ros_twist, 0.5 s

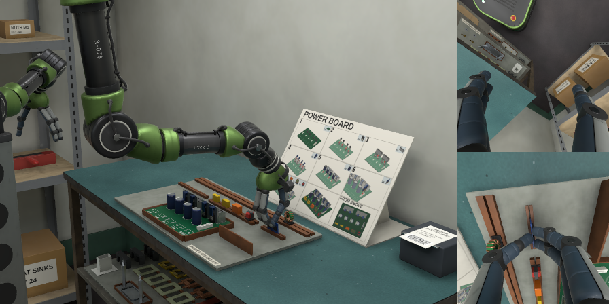R 484 -394 51, 0 0 -100, -97 25 0, 0, tips 0 -8 145, 12 7 146, -12 7 146. L 324 411 175, 0 0 -100, -35 94 0, 126, tips 0 75 145, 12 -74 147, -12 -74 147. Base. Camera -685 -1256 654, 73 63 -28, 65 -76 0

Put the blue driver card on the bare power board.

right_twist: {linear: {x: -0.002, y: 0.005, z: 0.032}, angular: {x: -0.01, y: 0.00, z: 0.10}}
right_gripper: {position: 0.000}
right_thumb: {thumb_x: 0.000, thumb_y: 0.000, thumb_z: 0.000}
right_index: {index_x: 0.000, index_y: 0.000, index_z: 0.000}
right_middle: {middle_x: 0.000, middle_y: 0.000, middle_z: 0.000}
left_twist: {linear: {x: 0.000, y: 0.000, z: 0.000}, angular: {x: 0.00, y: 0.00, z: 0.00}}
left_gripper: {position: 0.126}
left_thumb: {thumb_x: 0.000, thumb_y: 0.000, thumb_z: 0.000}
left_index: {index_x: 0.000, index_y: 0.000, index_z: 0.000}
left_middle: {middle_x: 0.000, middle_y: 0.000, middle_z: 0.000}
cmd_vel: {linear: {x: 0.000, y: 0.000}, angular: {z: 0.000}}
